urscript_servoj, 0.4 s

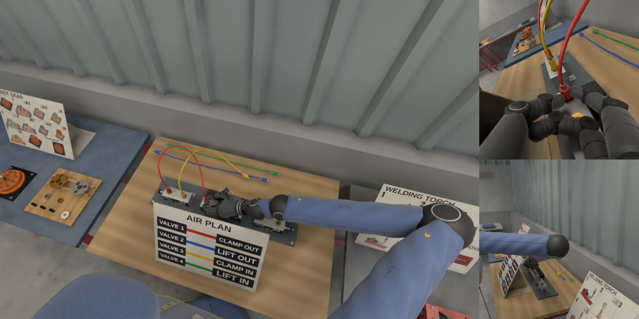R joints 92 37 -120 130 -8 -10 -166, 534 142 86, 3 84 -55, 88 -27 -38, 0, tips 0 -1 169, 15 27 177, -15 -24 120. Torso joints 709. Base. Camera 195 -134 1063, 52 19 -84, 33 -94 -1
servoj([1.6141, 0.6386, -2.0903, 2.2617, -0.1480, -0.1664, -2.9039])
rq_move(255)
set_thumb([0.000, -0.001, 0.169])
set_index([0.015, 0.027, 0.177])
set_middle([-0.015, -0.024, 0.120])
set_torso([0.709])
set_base([0.000, 0.000, 0.0000])

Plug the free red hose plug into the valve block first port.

servoj([1.5985, 0.6298, -2.0958, 2.2494, -0.1463, -0.1671, -2.9104])
set_thumb([0.000, 0.017, 0.156])
set_index([0.015, 0.004, 0.170])
set_middle([-0.015, -0.025, 0.119])
set_torso([0.708])
set_base([0.000, 0.000, -0.0003])
